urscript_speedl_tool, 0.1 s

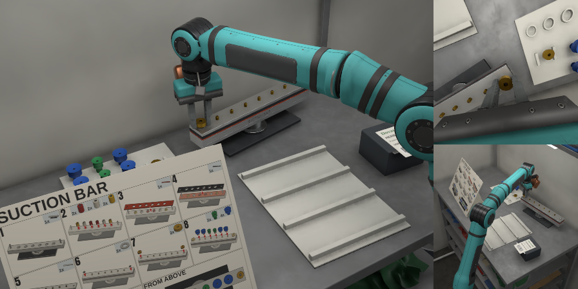R -74 742 1126, 0 100 0, -94 0 -33, 27. Base. Camera 849, -3 59 81, 100 4 0

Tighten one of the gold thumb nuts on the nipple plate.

speedl(in_tool([0.004, 0.002, 0.001, 0.00, 0.00, 2.10]), a=5)
rq_move(255)
set_base([0.000, 0.000, 0.00])
